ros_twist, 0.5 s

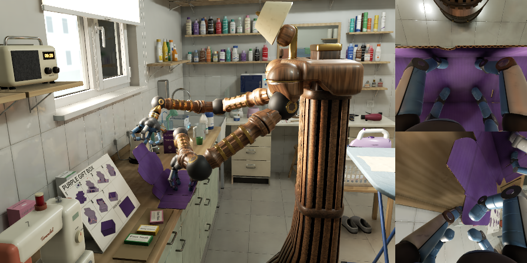R 844 -78 1085, 21 55 -81, -14 84 53, 15, tips 0 -1 179, 34 0 132, 0 34 132, -34 0 132. L 587 19 901, -3 0 -100, -73 69 2, 92, tips 0 58 180, 56 2 180, 2 -54 178, -53 1 177. Base. Camera 176 1763 1631, 18 -96 -23, -98 -18 -3

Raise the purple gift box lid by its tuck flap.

right_twist: {linear: {x: -0.142, y: -0.004, z: 0.081}, angular: {x: 0.00, y: 0.00, z: 0.00}}
right_gripper: {position: 0.013}
right_thumb: {thumb_x: 0.000, thumb_y: 0.003, thumb_z: -0.001}
right_index: {index_x: 0.000, index_y: 0.000, index_z: 0.000}
right_middle: {middle_x: 0.000, middle_y: 0.000, middle_z: 0.000}
right_ring: {ring_x: 0.000, ring_y: 0.000, ring_z: 0.000}
left_twist: {linear: {x: -0.001, y: -0.001, z: 0.000}, angular: {x: 0.00, y: 0.00, z: 0.00}}
left_gripper: {position: 0.092}
left_thumb: {thumb_x: 0.000, thumb_y: -0.001, thumb_z: -0.002}
left_index: {index_x: -0.002, index_y: -0.003, index_z: -0.002}
left_middle: {middle_x: -0.005, middle_y: -0.002, middle_z: 0.002}
left_ring: {ring_x: -0.005, ring_y: -0.003, ring_z: 0.003}
cmd_vel: {linear: {x: 0.000, y: 0.000}, angular: {z: 0.000}}
